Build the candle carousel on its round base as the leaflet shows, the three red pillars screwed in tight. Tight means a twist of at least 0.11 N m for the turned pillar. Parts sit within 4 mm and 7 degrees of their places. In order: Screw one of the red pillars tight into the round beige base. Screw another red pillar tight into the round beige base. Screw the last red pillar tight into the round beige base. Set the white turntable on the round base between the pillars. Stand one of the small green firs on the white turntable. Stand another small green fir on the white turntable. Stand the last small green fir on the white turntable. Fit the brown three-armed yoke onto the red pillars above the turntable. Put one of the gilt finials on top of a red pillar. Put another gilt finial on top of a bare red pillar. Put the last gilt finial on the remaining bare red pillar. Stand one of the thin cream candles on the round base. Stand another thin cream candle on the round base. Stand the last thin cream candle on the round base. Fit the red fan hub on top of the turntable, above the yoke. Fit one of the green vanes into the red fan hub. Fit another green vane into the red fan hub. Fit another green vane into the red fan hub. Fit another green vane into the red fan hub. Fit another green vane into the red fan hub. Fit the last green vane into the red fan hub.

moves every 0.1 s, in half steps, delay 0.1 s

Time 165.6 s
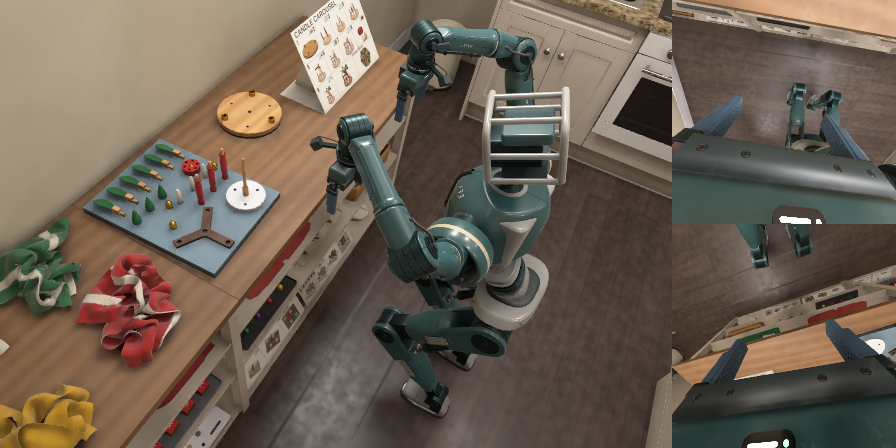C551 R567728534500600500444500417110e635695559 L523742464500600501556499583110e554711400

hold
R500496500 L500496500
R500488500e500488500 L500488500e500488500
R500476500e500474500 L500476500e500474500
R500466500e500464500 L500466500e500464500
R500458500e500460500 L500456500e501460502
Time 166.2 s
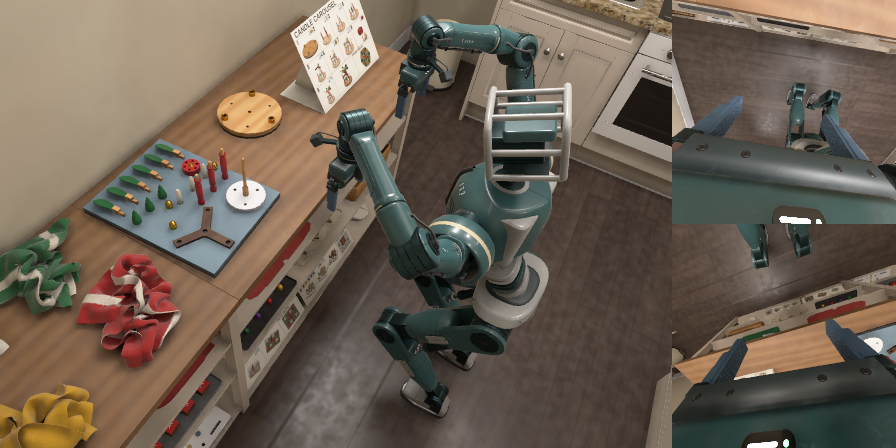C551 R567723534500600500444500417110e634692559 L523738464500600501556499583110e554708400

R500448500e497458497 L500448500e501456504
R500452500e498460499 L500454500e501456502
R500460500e500460500 L500460500e500460500
R500462500e500460500 L500462500e500460500
R500460500e500460500 L500460500e500460500
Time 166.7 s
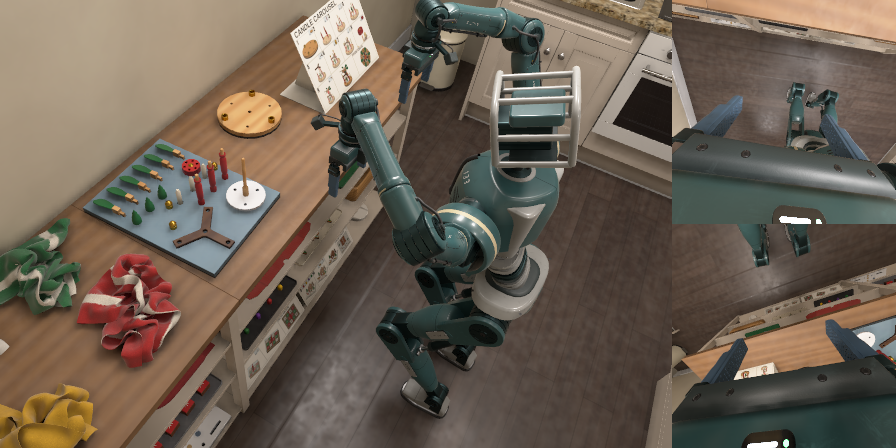C551 R567711534500600500444500417110e634681559 L523725464500600501556499583110e555696400

R500458500e500460500 L500458500e500460500
R500462500e500460500 L500462500e500460500
R500462500e500460500 L500462500e500460500
R500460500e500460500 L500460500e500460500
R500460500e500460500 L500460500e500460500
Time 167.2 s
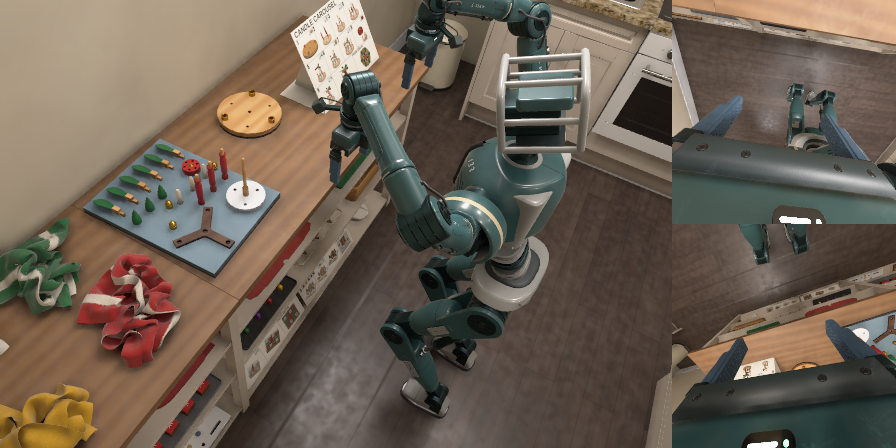C551 R567700534500600500444500417110e634670559 L523714464500600501556499583110e555685400

R500462500e500460500 L500462500e499462498
R500462500e500460500 L500462500e499462498
R500460500e500460500 L500460500e500460500
R500460500e500460500 L500460500e500460500
R500462500e501460502 L500462500e499462498
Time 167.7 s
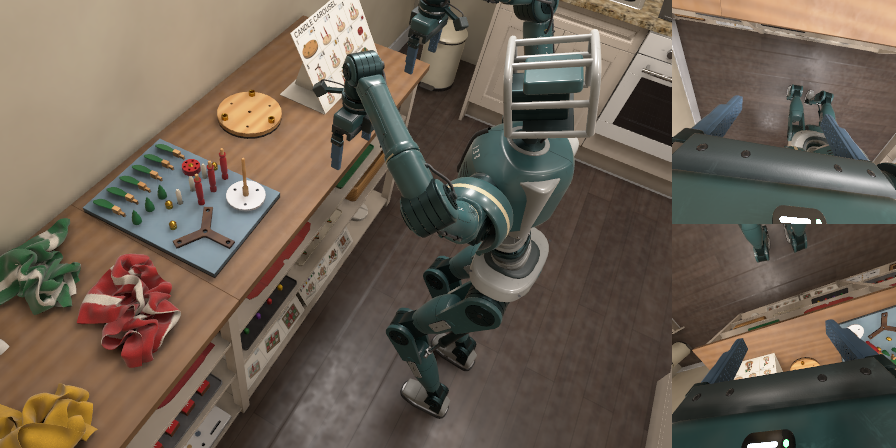C551 R567689534500600500444500417110e634659559 L523703464500600501556499583110e555674400

R500470500e503460503 L500470500e499464496
R500480500e503468503 L500480500e499472496
hold
R500498500 L500498500
hold
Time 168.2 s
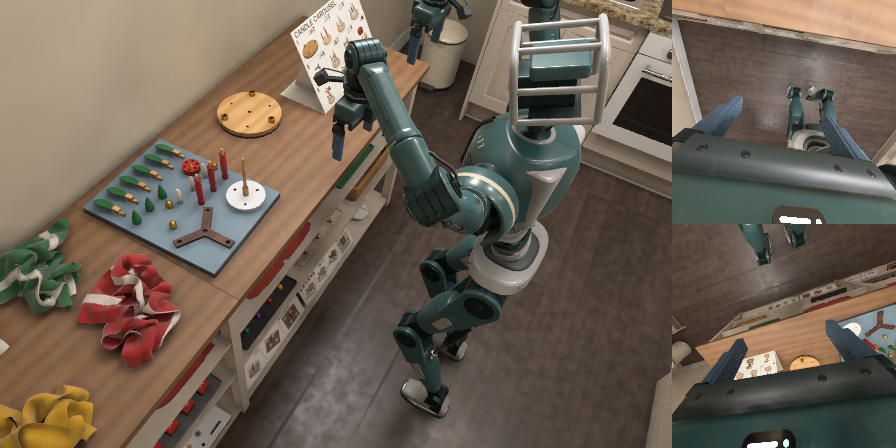C551 R567683534500600500444500417110e635650559 L523698464500600501556499583110e554666400

hold
hold
B501500502
B504501508
B509503516
B514505526
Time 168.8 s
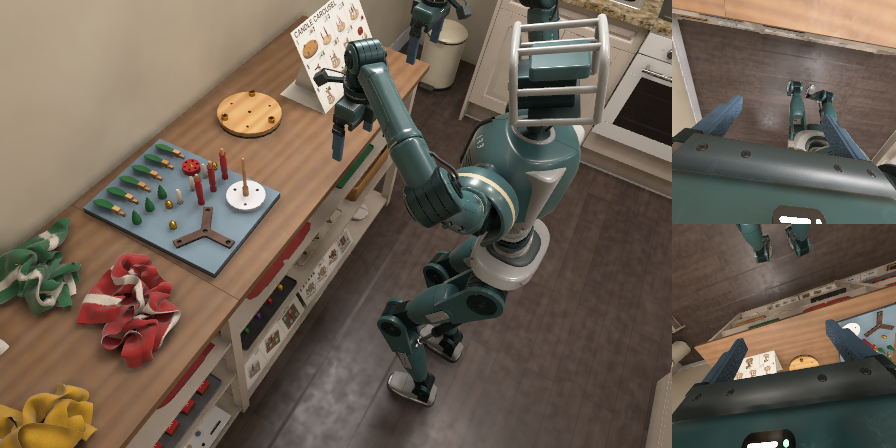C551 R566683534499600500445500417110e633650559 L523697463500600501555499583110e555666399

B518507535
B522508543
B526510551
B530511558
B533513564
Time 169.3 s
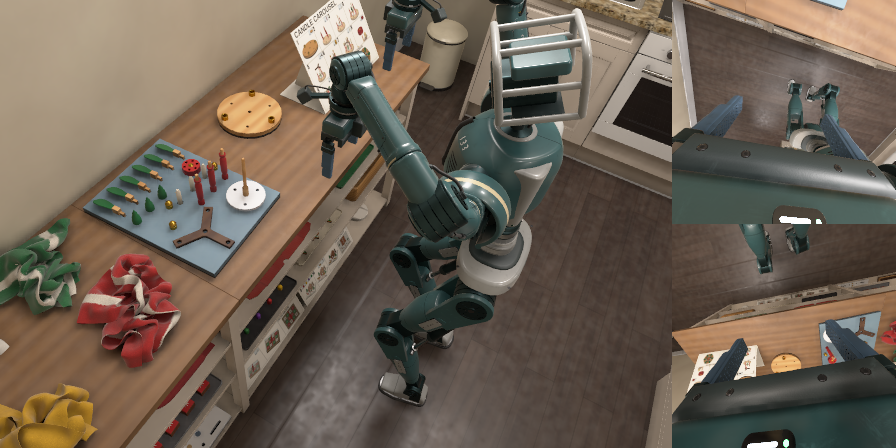C551 R548683526499600500457500410110e611650561 L515697449500600501542499591110e556666391

B535514568
B537515573
B538515576
B540516578
B540517579
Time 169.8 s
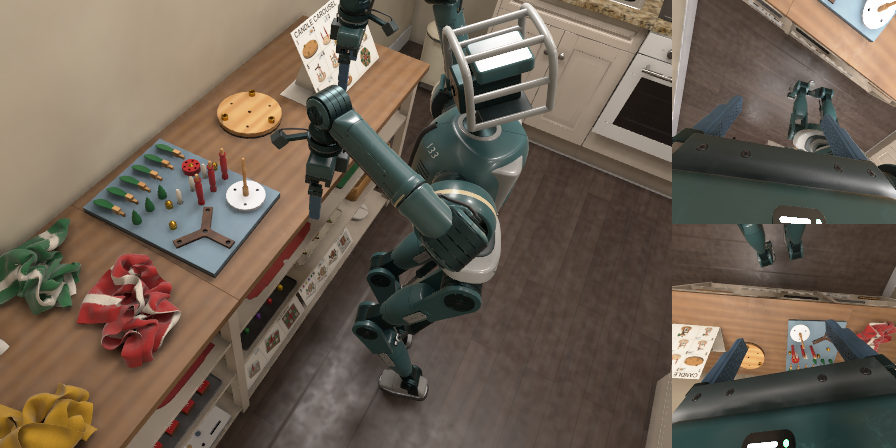C551 R517683504499600500483500401110e569650554 L507697421500600501517499599110e562666376

B540517580
B540516578
B539515576
B537515572
B534514568
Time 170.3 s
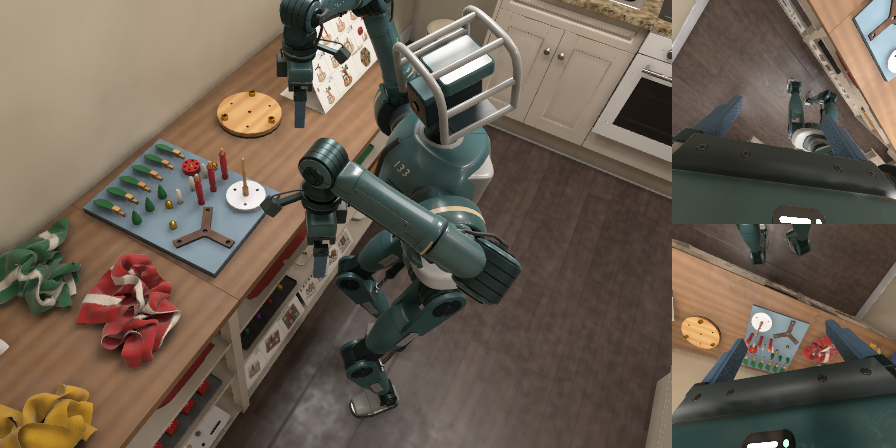C551 R492683470500600500513500401110e526650534 L506697389500600501486499599110e572666362

B532512563
B529511557
B525510549
B521508541
B517506534
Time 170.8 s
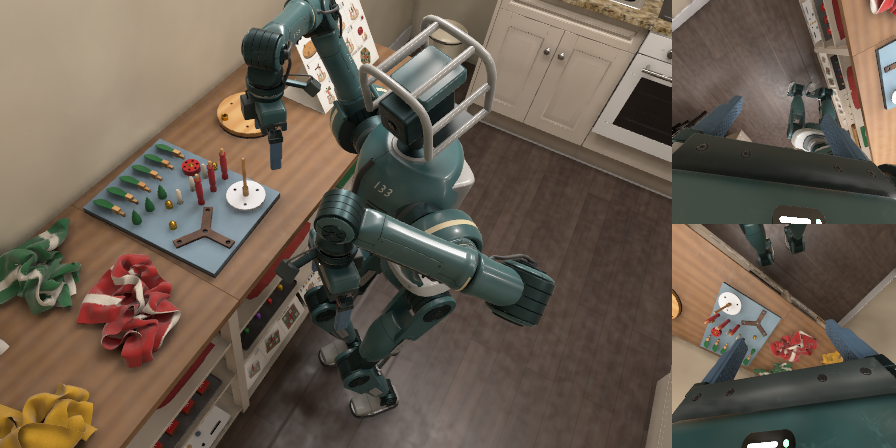C551 R480683440500600500536500407110e498650510 L513697364500600501464499593110e584666353

B513504525
B508502516
B503501507
hold
hold
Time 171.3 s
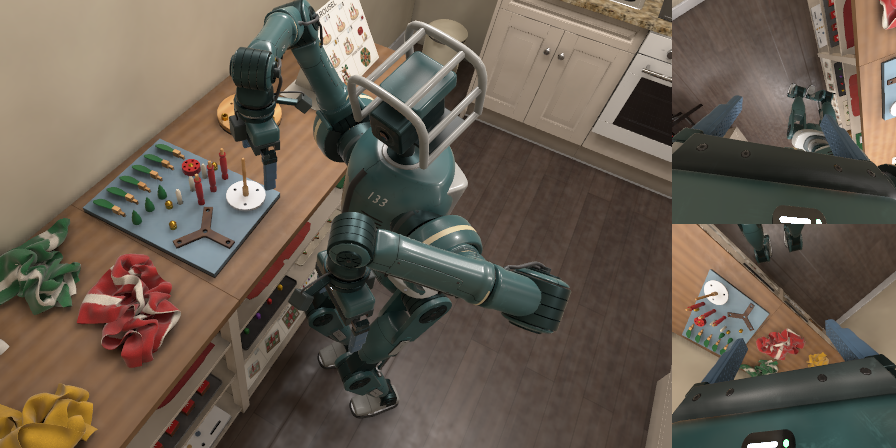C551 R477683429500600500544500410110e490650500 L517698356500600501456499590110e588666351

hold
hold
hold
hold
E499500
E487503
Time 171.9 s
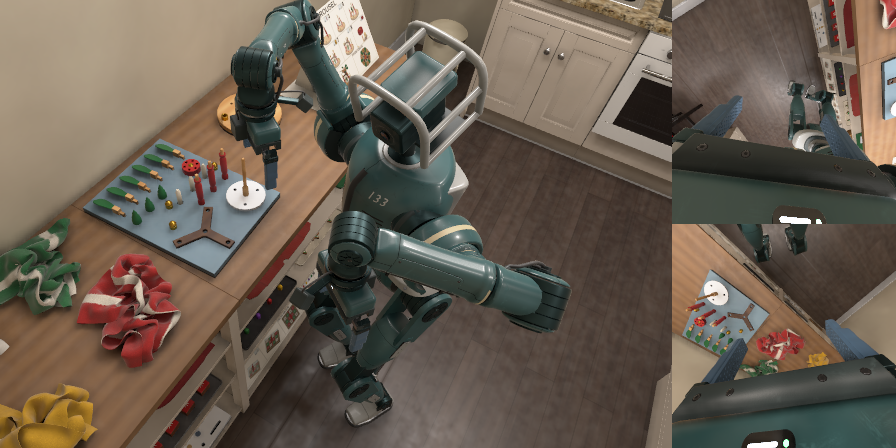C551 R478683429499600500544500410110e490650500 L517697356500600500456499590110e588666351

E464509
E433517
E402524
E376531
E357535
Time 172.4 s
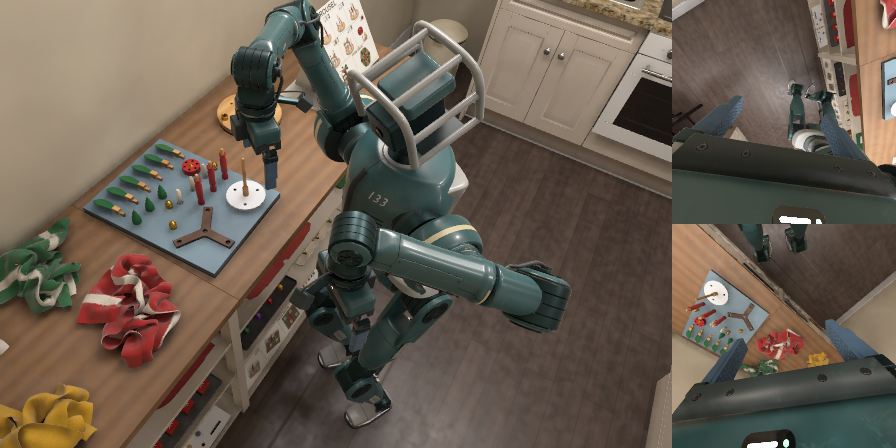C551 R478683429499600500544500410110e490650500 L517697356500600500456499590110e588666351

E348538
E347537
E357535
E376531
E403524
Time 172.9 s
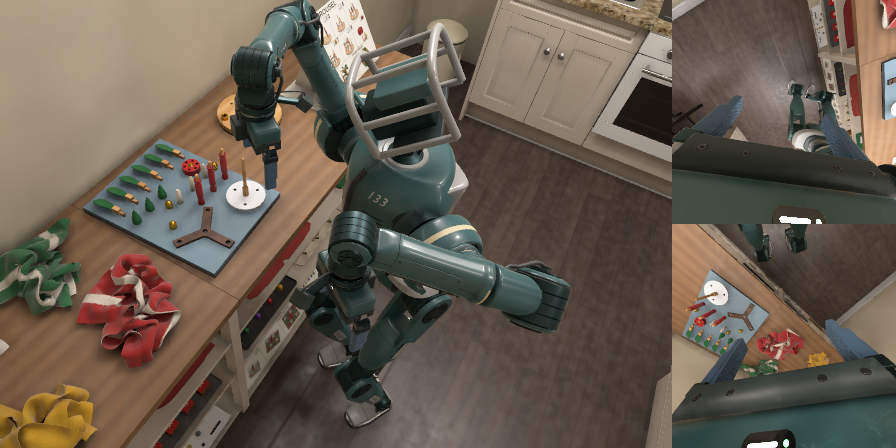C551 R478683429499600500544500410110e490650500 L517697356500600500456499590110e588666351

E436516
hold
hold
hold
hold
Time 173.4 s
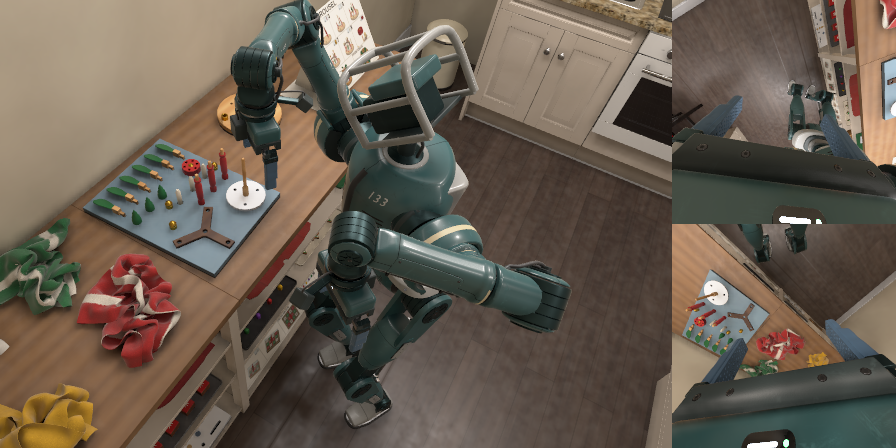C551 R478683429499600500544500410110e490650500 L517697356500600500456499590110e588666351

hold
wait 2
R493502518500506500460
R486508538500514500460
R478524558500522500460
R472544570500526500460e472516577
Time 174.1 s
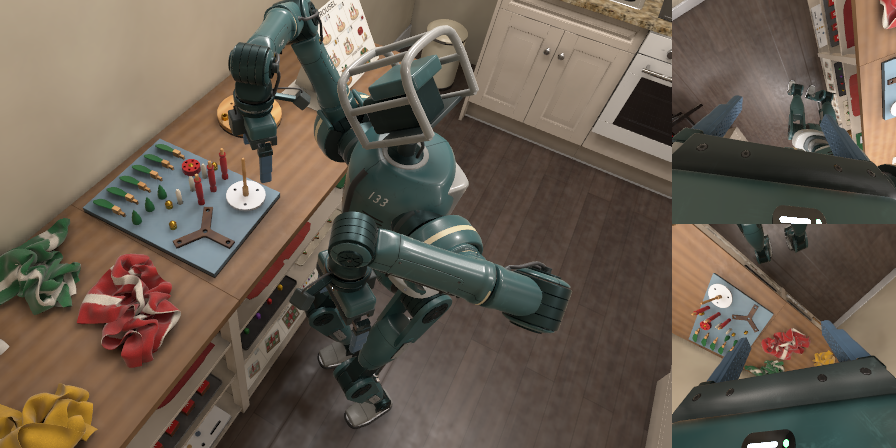C551 R476684434499600500537500407095e489650504 L517697356500600501456499590110e588666351

R469554577500528500460e460528584
R469556577502530499460e463534582
R471556576502530499468e466540579
R471558576500528500500e471546578
R471558576500528500500e472552577
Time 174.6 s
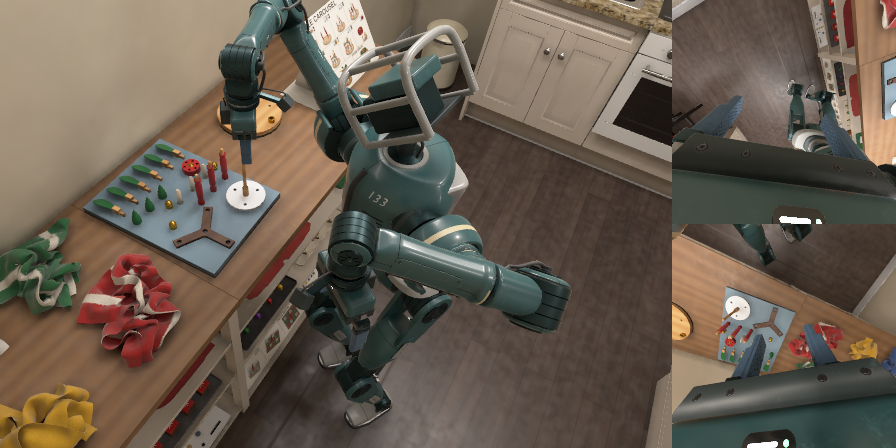C551 R467699456499600500510500400050e480658526 L517697356499600501456499590110e588666351

R471558576502530499500e476556572
R471558576502530499500e485556571
R471556576500530500500e485566571
R471556576500530500500
R471558576502528499500
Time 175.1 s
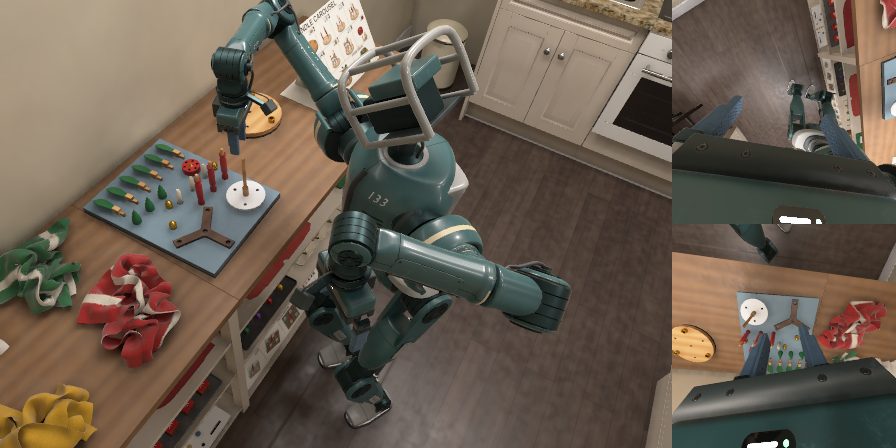C551 R459715477500600499481499402040e475674547 L517697356499600501456499590110e588666351

R471558576503528500500e501574559
R470556574501530502500
R470556574500530500500
R471558576502528499500
R471558576502528499500
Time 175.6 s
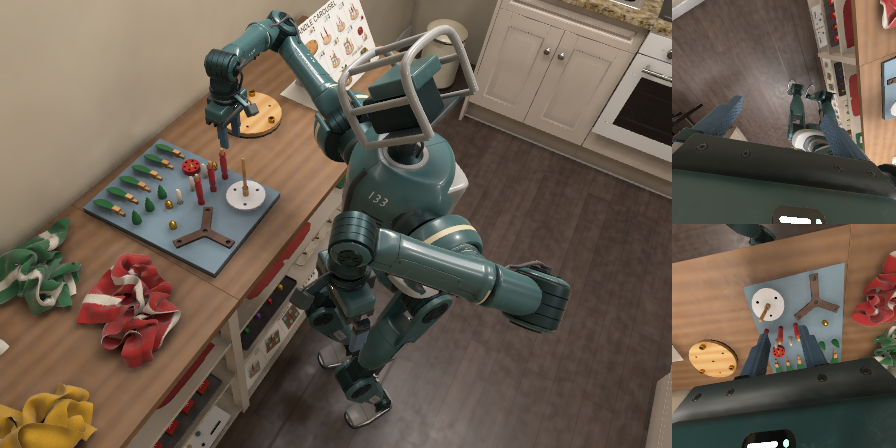C551 R450732498500600500454500411040e476695564 L517697356499600501456499590110e588666351

R470556574501530502500
R470558574501530502500
R470558574500530500500
R470560574500530500500
R472562570503528500500
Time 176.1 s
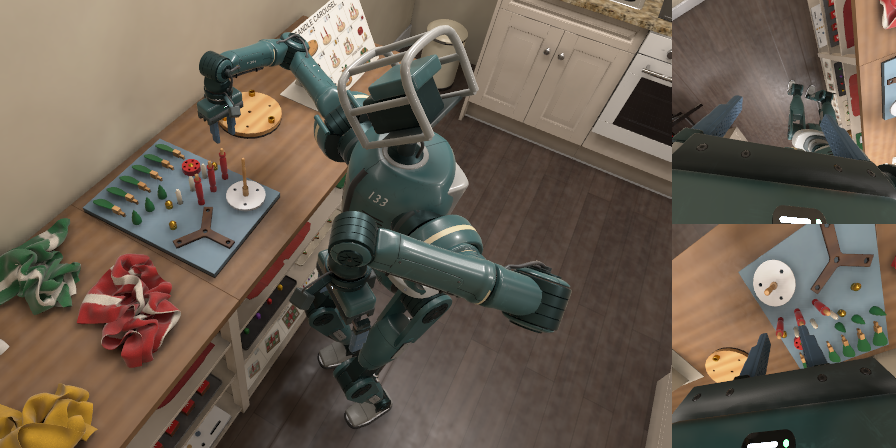C551 R442748519500600499430499428040e484716575 L517697356499600501456499590110e588666351

R476562559503524500500e532536516
R482558543501520502500e529522513
R491542521501512502500
R496524505
R500510500
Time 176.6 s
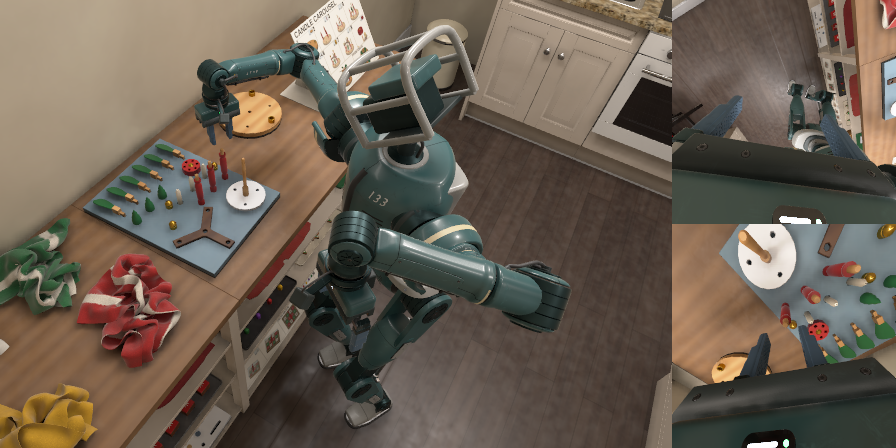C551 R437762531500600500419500442040e492726579 L517697356500600500456499590110e588666351

R500502500500500500500
R500500500
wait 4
R499512498
R498526497
R497530500
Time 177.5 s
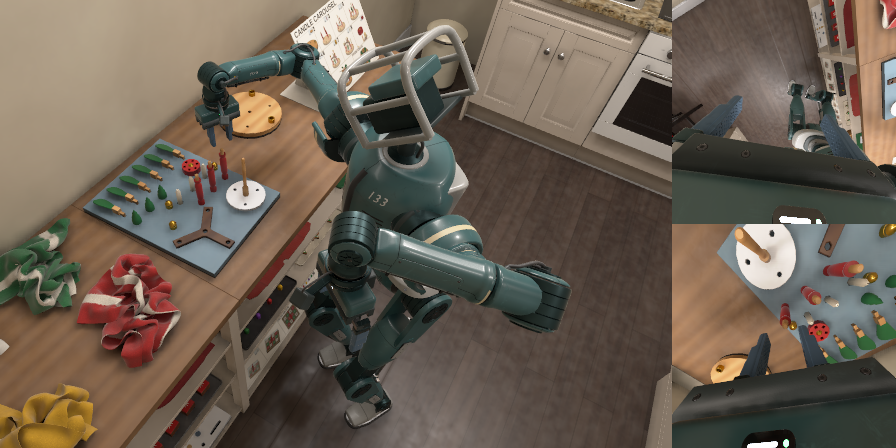C551 R437764531500600500419500442040e493726579 L517697356500600500456499590110e588666351

R497530500
R500536500
R500546500
R502562499
R500572500
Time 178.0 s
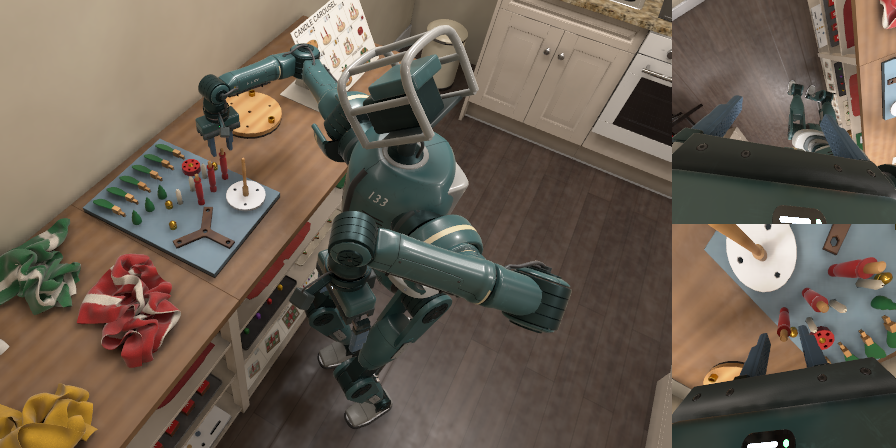C551 R437775530500600500419500442040e494727579 L517697356500600500456499590110e588666351

R500558500e498490501
R500536500
R502518499
hold
R500500500
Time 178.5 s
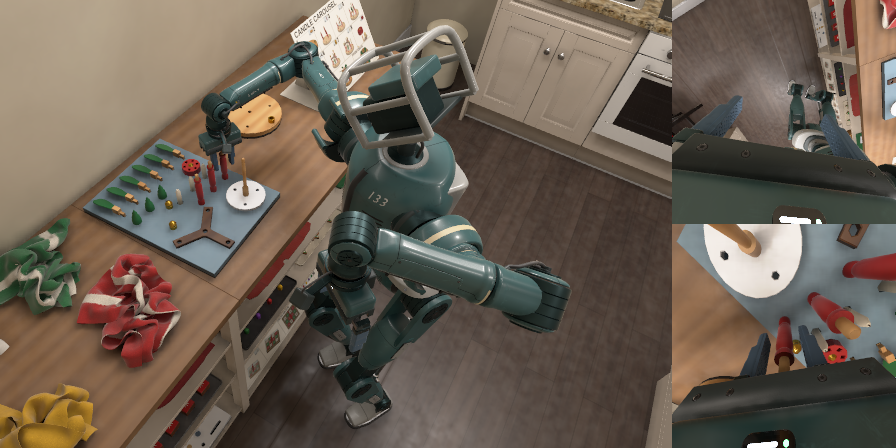C551 R437788530500600500419500442040e494725579 L517697356500600500456499590110e588666351

hold
R500500500500502500460
hold
hold
hold
hold
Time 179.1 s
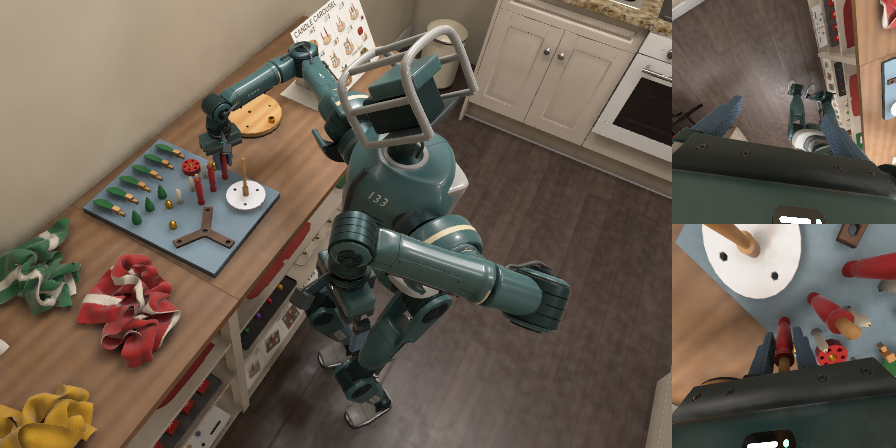C551 R437788530500600500418500442021e494725579 L517697356500600500456499590110e588666351

hold
hold
hold
R500484500
R499470506500498500500
R504462526500496500500
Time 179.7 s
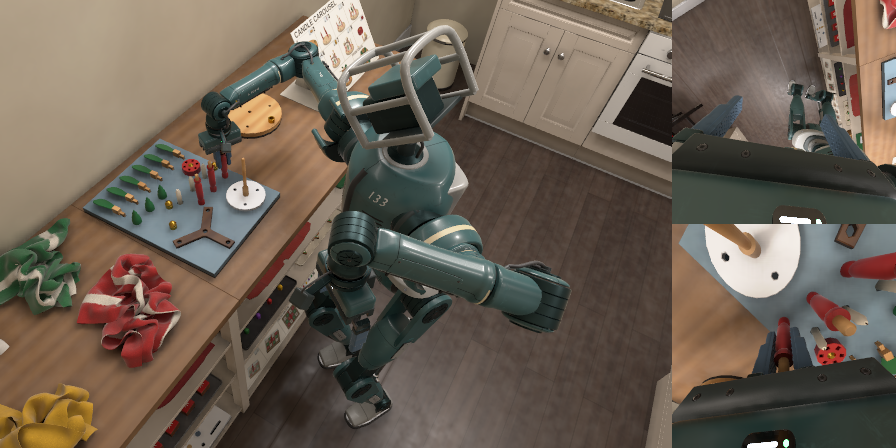C551 R437785530500600500418500442019e494725579 L517697356500600500456499590110e588666351

R509460553499496498500
R512470578499494498500
R517482594500492500500
R518488599502490499500e559534509
R516490600502490499500
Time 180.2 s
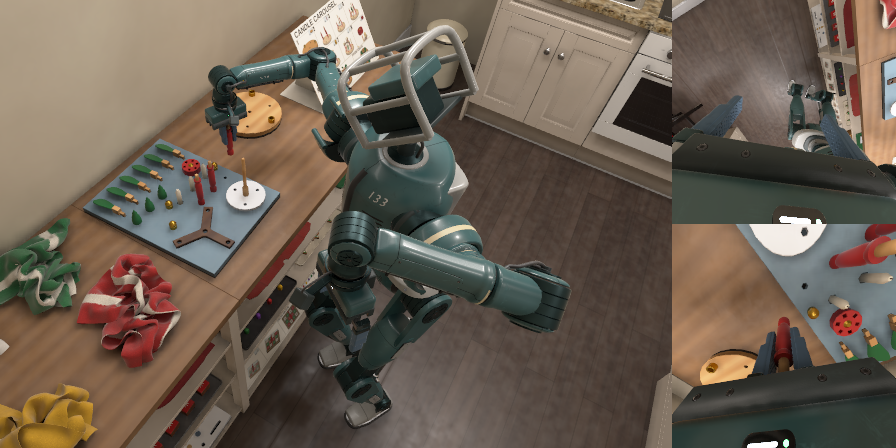C551 R440778550500600499422500437019e506731583 L517697356500600500456499590110e588666351

R516494600502492499500
R517494601502492499500e542494507
R517494601500492500500e538480507
R518498599500492500500e529478506
R514510587503492500500e520488503
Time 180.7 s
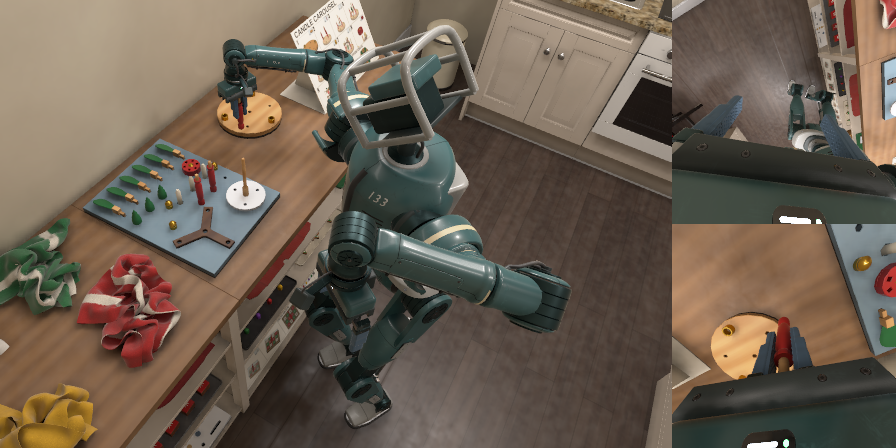C551 R445776577501600499428500431019e518733584 L517697356500600501456499590110e588666351

R510522567503494500500e513500501
R507526537
R501522512
R500512500
hold
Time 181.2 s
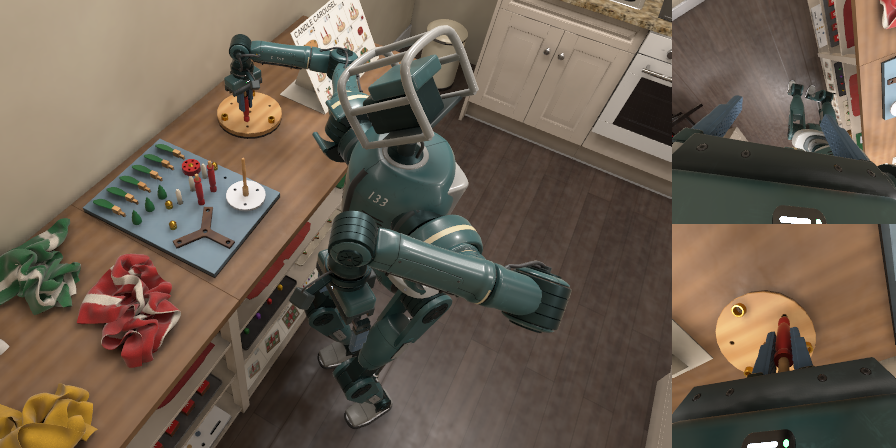C551 R447781589501600500430501428019e522732585 L517697356500600500456499590110e588666351

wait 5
R500502500
R500508500
R500510500
R500510500498500501500
R502512499
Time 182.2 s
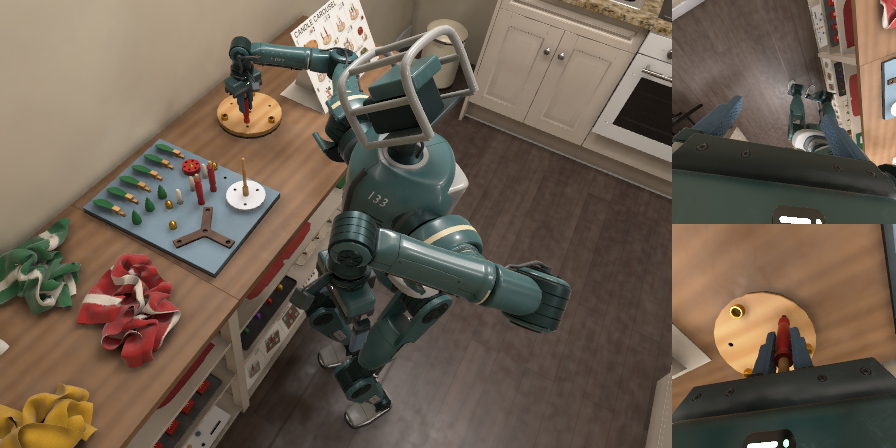C551 R447782589501600500430501428019e522732585 L517697356500600500456499590110e588666351

R503512500
R500512500501500502500
R500510500
R500508500
hold
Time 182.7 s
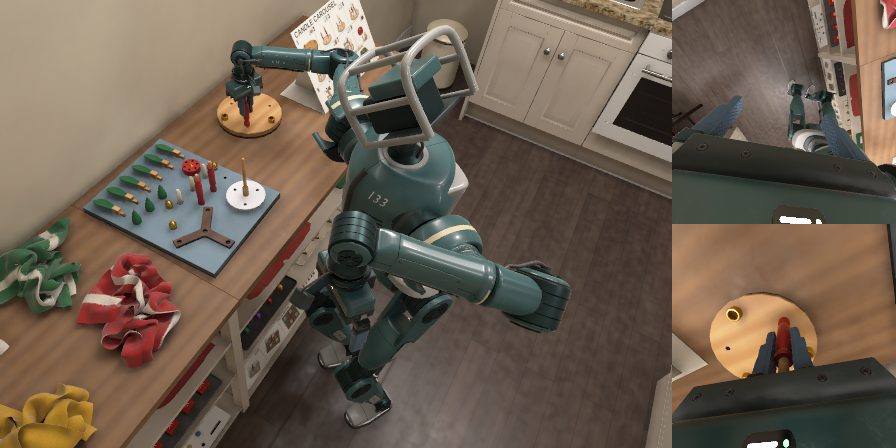C551 R447785589500600500430500428019e523732585 L517697356500600500456499590110e588666351

hold
hold
R500500500500520500500
R500502500500558500500
R500502500499584498500
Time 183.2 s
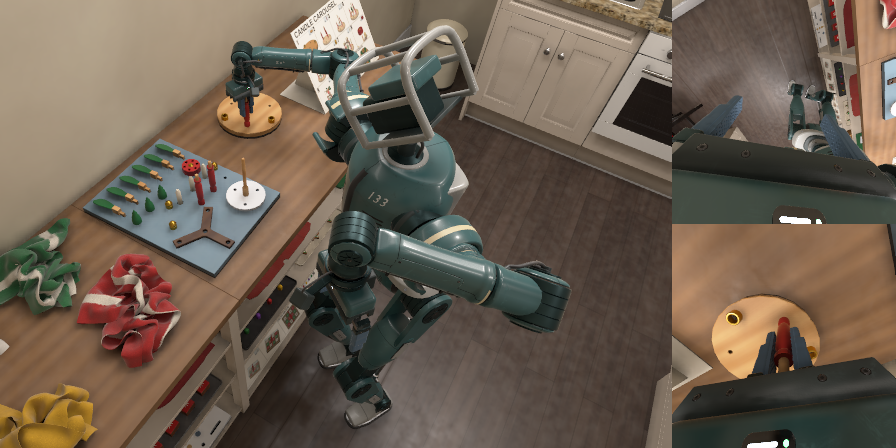C551 R447786589500600500422500438019e523732585 L517697356500600500456499590110e588666351

R500504500499590498500
R500504500500590500500
R500502500499592498500
R500502500499592498500
R500504500500592500500
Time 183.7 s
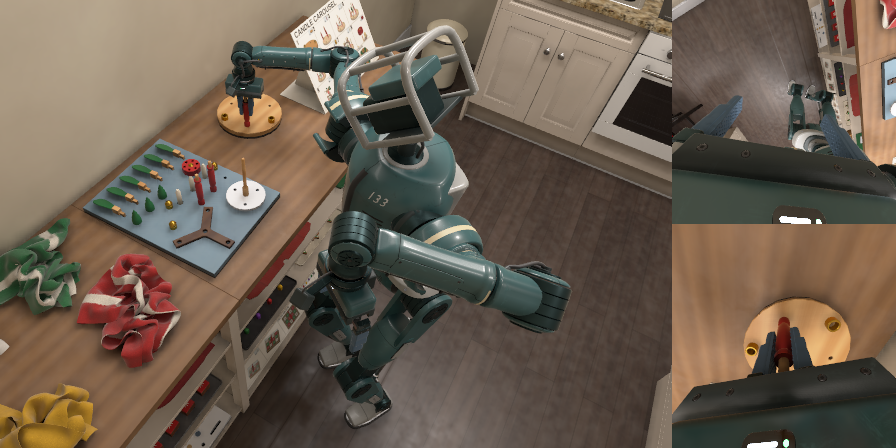C551 R447786589499600499402500519019e523730585 L517697356500600500456499590110e588666351

R500504500499592498500
R500502500499592498500
R500502500499592498500
R500502500499592498500
R500504500499590498500
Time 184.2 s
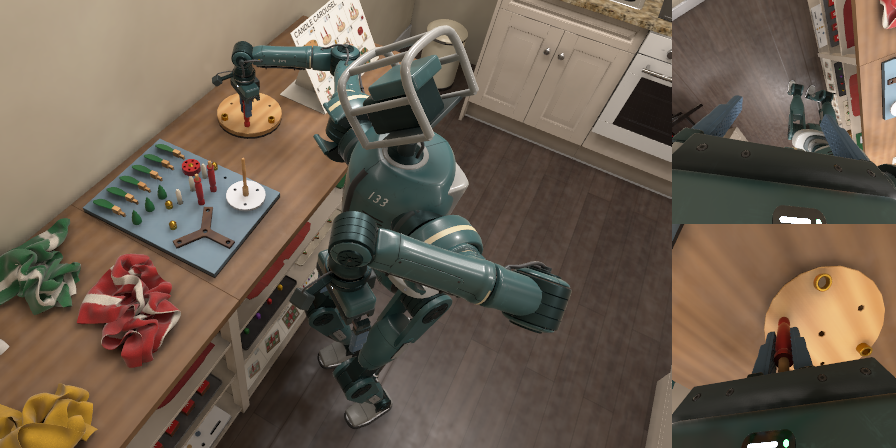C551 R447786589499600500452500588019e523729585 L517697356499600500456499590110e588666351

R500504500499590498500
R500502500499592498500
R500502500499592498500
R500504500499592498500
R500504500499592498500
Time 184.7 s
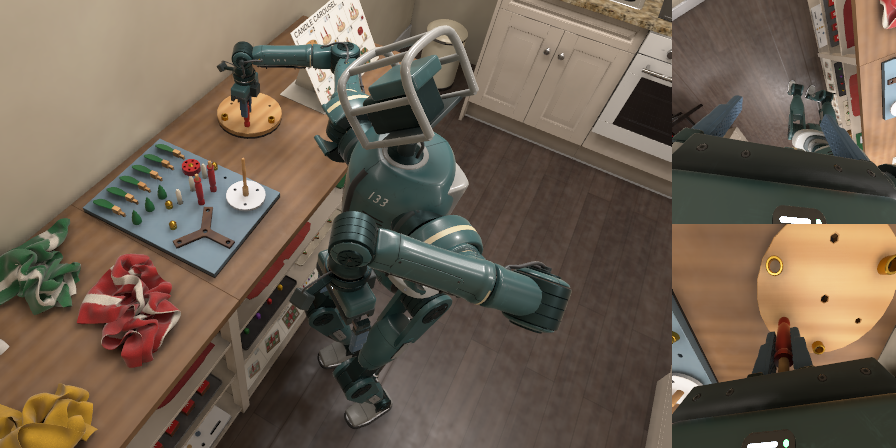C551 R447786589499600500537500593019e523727585 L517697356499600500456499590110e588666351

R500502500499592498500
R500502500499592498500
R500502500499590498500
R500504500499590498500
R500502500499592498500
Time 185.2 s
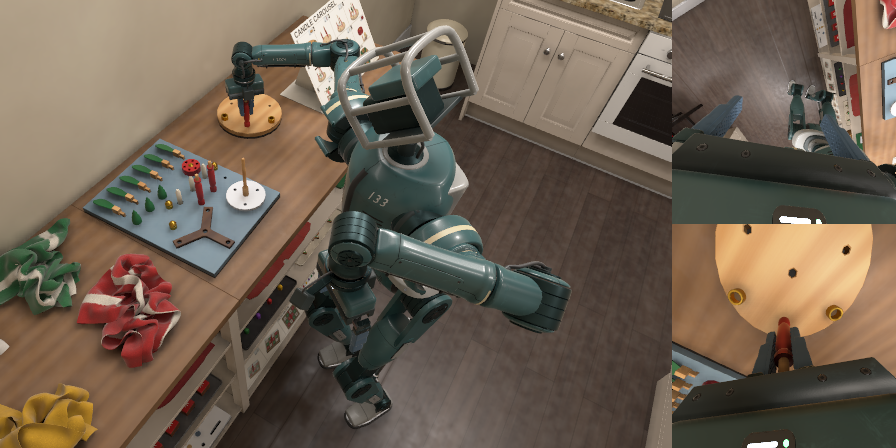C551 R447786589499600501595501531019e523725585 L517697356499600500456499590110e588666351

R500502500499592498500
R500502500499592498500
R500504500499592498500
R500502500499592498500
R500502500499592498500
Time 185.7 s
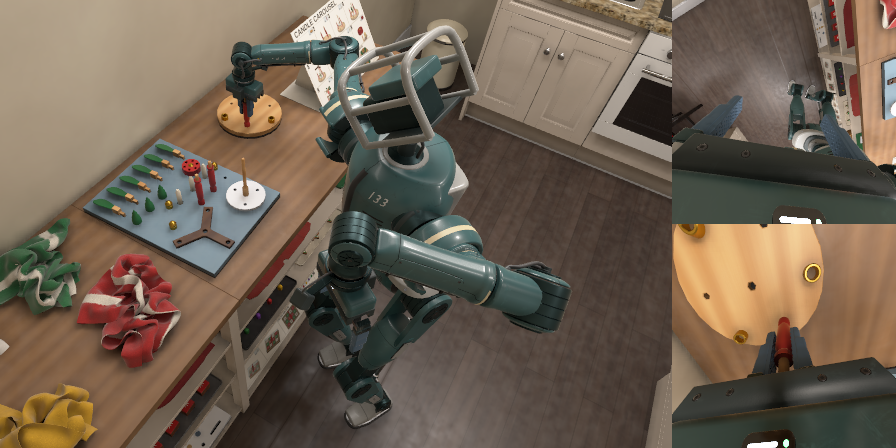C551 R447786589500600501585500447019e522722585 L517697356499600500456499590110e588666351

R500502500500592500500
R500504500500590500500
R501504502500566500500
R501504502500530500500
hold
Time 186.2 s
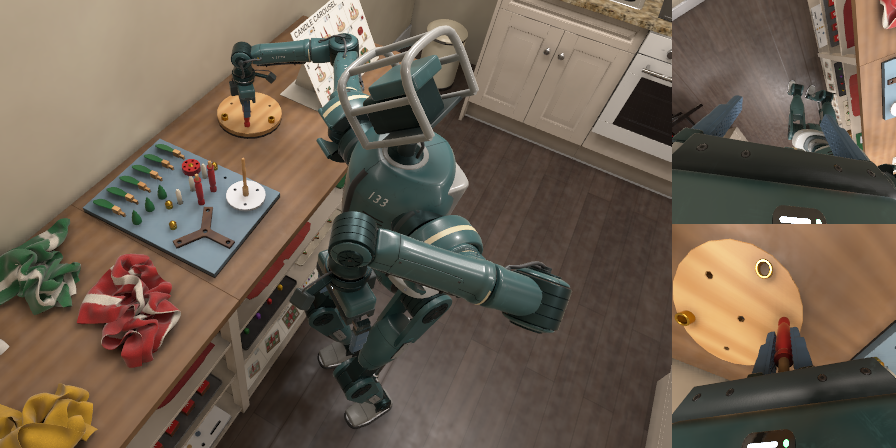C551 R447786589500600500527500404019e522720585 L517697356499600500456499590110e588666351

hold
R500500500500500500500
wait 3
R501502502500452500510
R501502502499406498500e498498501
R501502502499394498500
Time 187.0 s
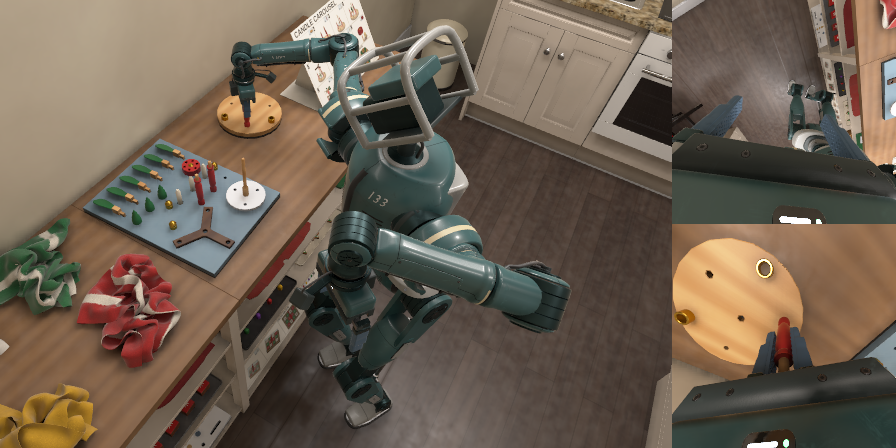C551 R447786589500600500539500408022e522720585 L517697356500600500456499590110e588666351

R500502500498394501500e501502502
R500500500498392501500
R500500500500392500500e500502503
R500500500500392500500
R500500500500392500500e500502503
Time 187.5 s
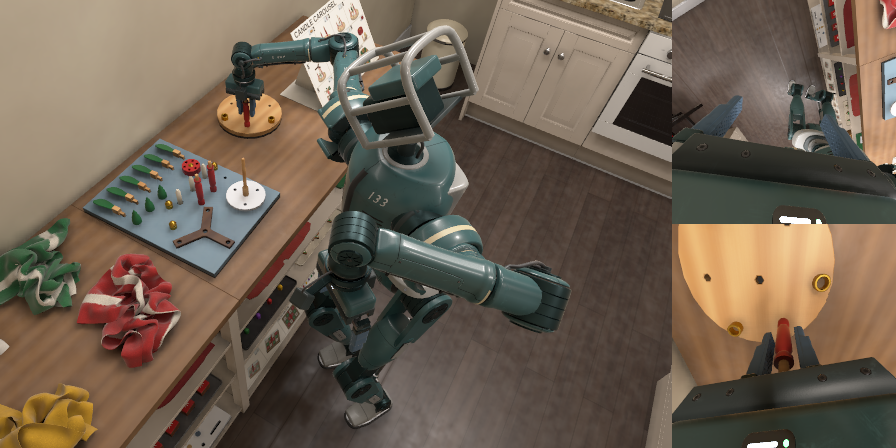C551 R447787589500600500599500486029e522720585 L517697356500600500456499590110e588666351

R500500500500392500500
R500500500500392500500e498500501
R500500500500392500500
R500500500498392501500e498502501
R500500500497392500500
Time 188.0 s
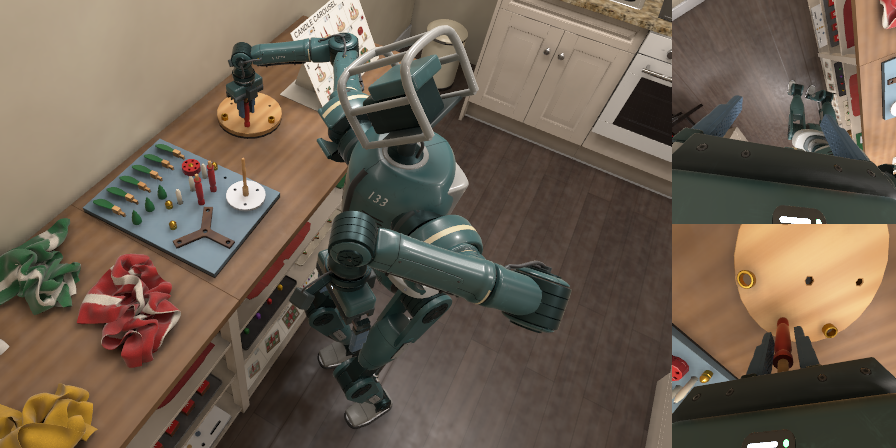C551 R447787589500600501563499578029e522720585 L517697356500600500456499590110e588666351

R500500500500392500500e498502501
R500500500500392500500
R500500500500394500500e501502502
R500500500500394500500
R500500500500392500500e501502502
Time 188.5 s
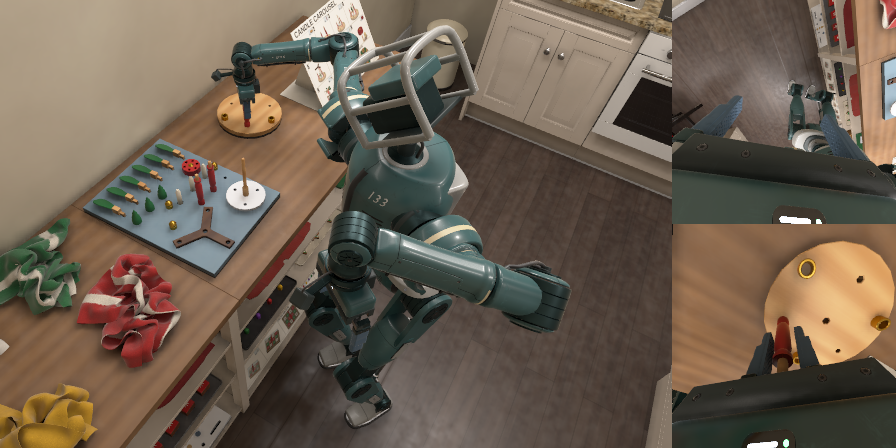C551 R447787589500600501465499594029e522720585 L517697356500600500456499590110e588666351

R500500500499392498500
R500500500499392498500e501502502
R500500500498392501500
R500500500498392501500e501502502
R500500500500392500500
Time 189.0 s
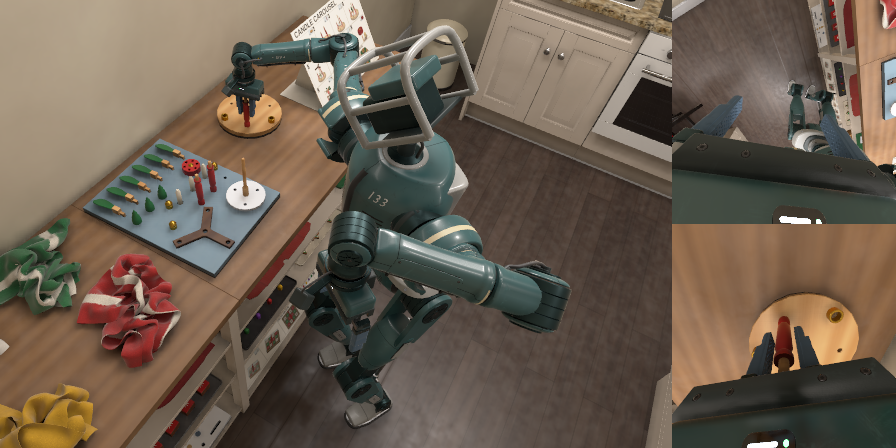C551 R447787589500600500402499518029e522720585 L517697356500600500456499590110e588666351

R500500500500392500500e496500501
R499500498499392498500
R500500500500392500500e498502501
R500500500500392500500
R500500500500400500500e501502502
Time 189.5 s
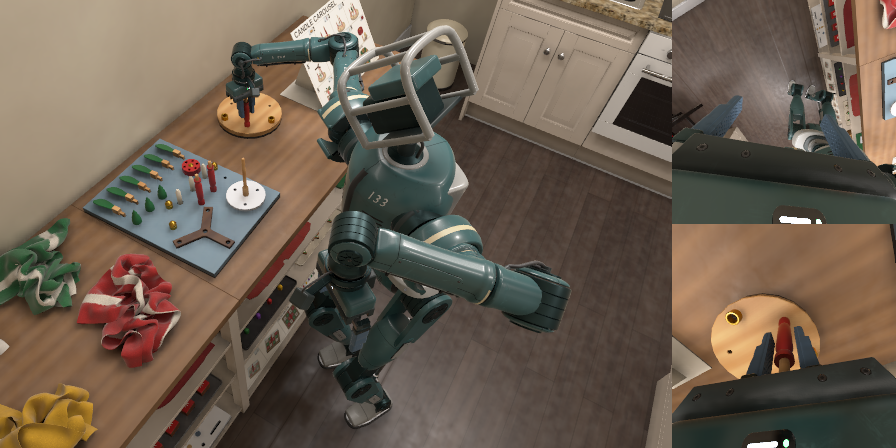C551 R447787589500600500434500425029e522720585 L517697356500600500456499590110e588666351

R500500500500438500500
hold
hold
hold
R500500500500546500471
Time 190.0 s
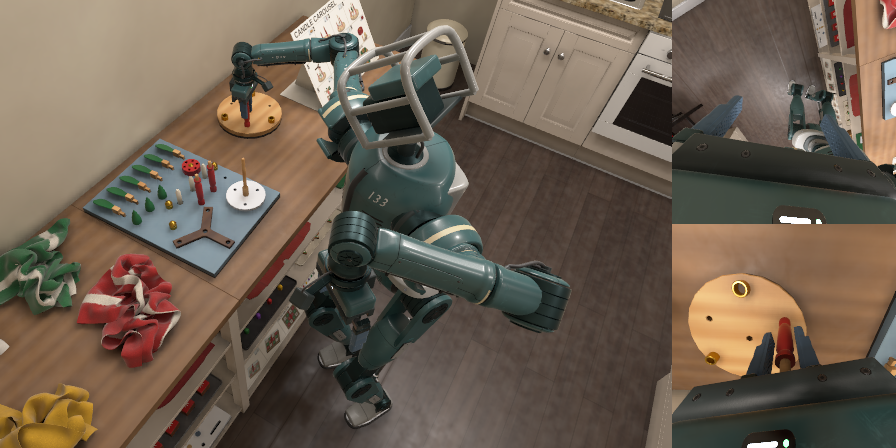C551 R447787589500600500476500403029e522720585 L517697356500600500456499590110e588666351

R500500500500592500500e500502503
R500500500500606500500
R500500503500608500500e500502503
R500500503500608500500
R501500502500608500500e500502503
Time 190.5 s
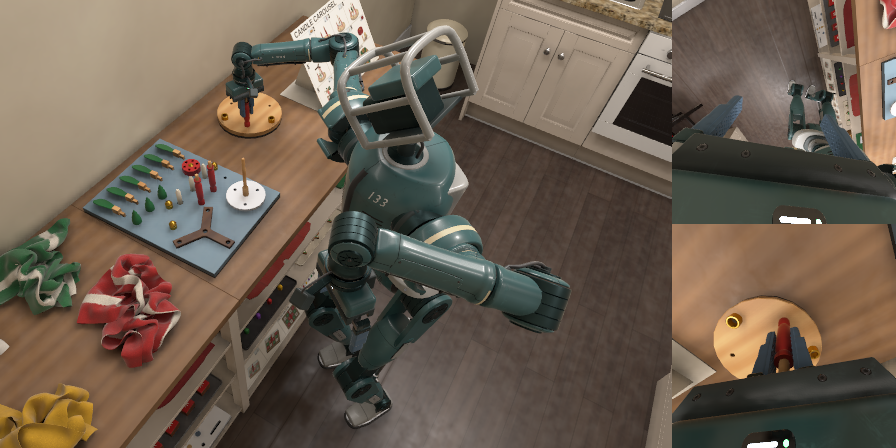C551 R447787589500600500416500445019e522720585 L517697356500600500456499590110e588666351

R500500500500608500500
R501500502500608500500e500502503
R501500502500606500500
R501500502500608500500e498500501
R501500502500608500500
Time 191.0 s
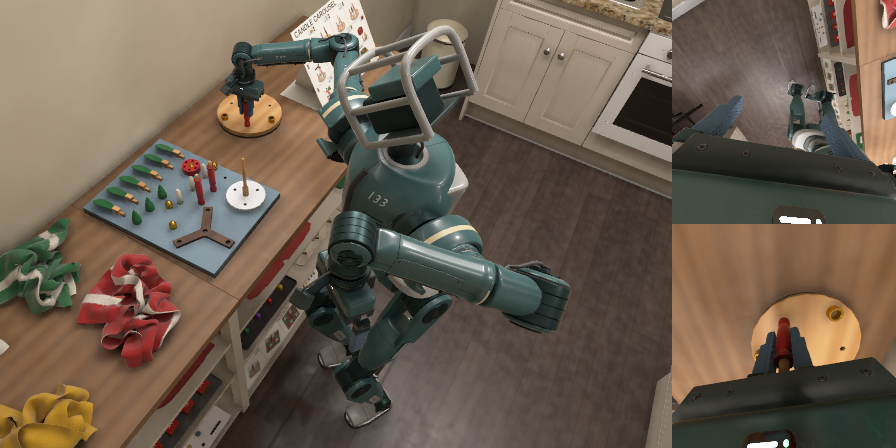C551 R447787589499600500410499543019e522720585 L517697356500600500456499590110e588666351

R500500500500608500500e501502502
R500500500500608500500
R500500500500608500500e500502503
R500500500500606500500
R500500500500606500500e500502503
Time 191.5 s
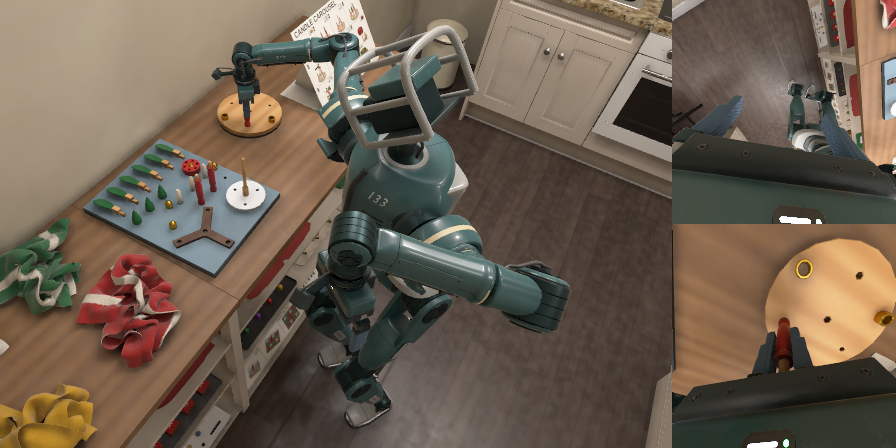C551 R447787589499600500492500600019e522720585 L517697356500600500456499590110e588666351

R502500499500608500500
R502500499500608500500e498500501
R500502500500608500500
R500502500500608500500e498502501
R500502500500608500500
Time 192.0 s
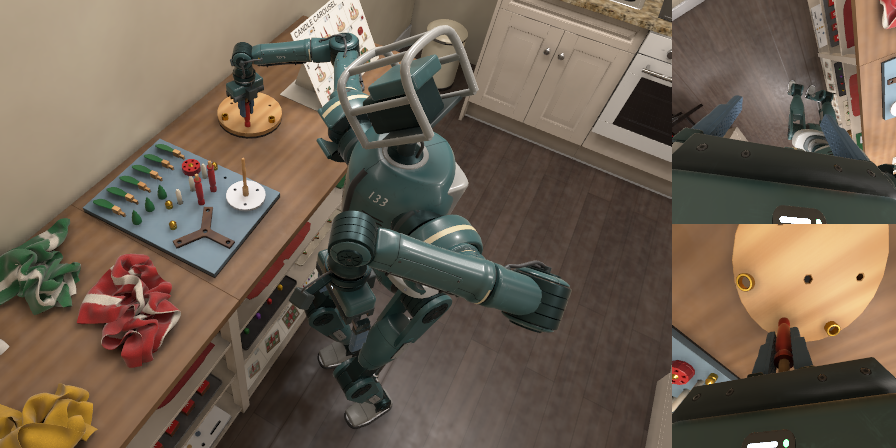C551 R447787590499600501581500559019e522720585 L517697356500600500456499590110e588666351

R499502498500608500500e498502501
R499502498500608500500
R499502498500606500500e496500501
R499502498500606500500
R499502498500608500500e498502501
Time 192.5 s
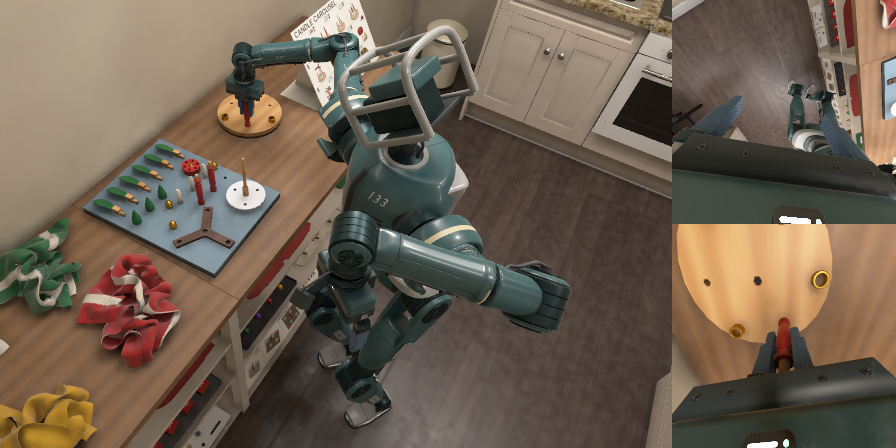C551 R447787590500600501592501461019e522720585 L517697356499600500456499590110e588666351

R499502498500608500500
R499502498500600500500e501504502
R499502498500562500500
hold
hold
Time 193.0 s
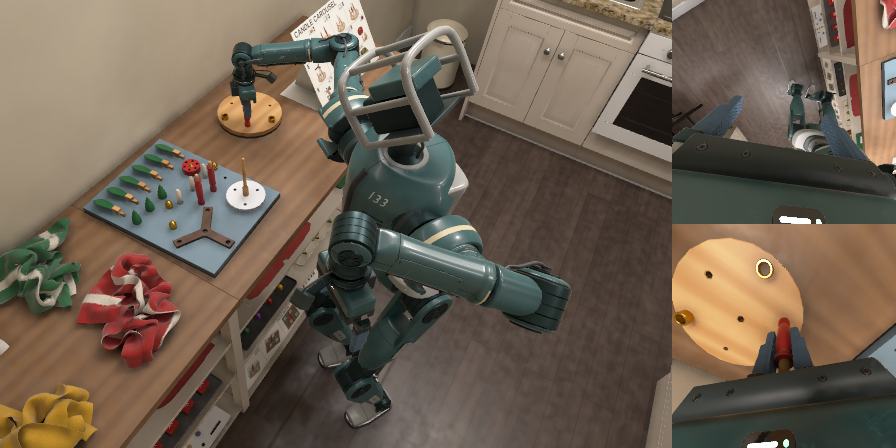C551 R448787589500600500528500404019e522720585 L517697356499600500456499590110e588666351

R497500500500500500500
hold
R497500500500492500510
R500500500500454500500
R500502500500412500500e501500502
R500500500500396500500
